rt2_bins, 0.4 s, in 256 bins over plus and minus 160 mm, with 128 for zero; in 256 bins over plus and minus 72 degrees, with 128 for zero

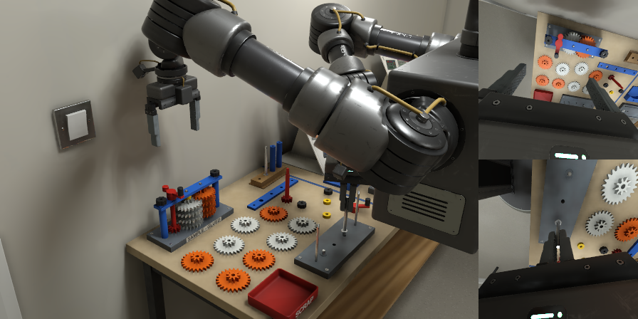R 282 -39 906, 2 -4 -100, 90 43 0, 7. L 600 199 1091, 0 0 -100, 0 -100 0, 110. Base. Camera -152 867 1487, 59 -69 -42, -77 -64 -2

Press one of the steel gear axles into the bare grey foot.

0 128 128 120 128 128 128 255 128 128 128 128 128 128 0 128 128 128
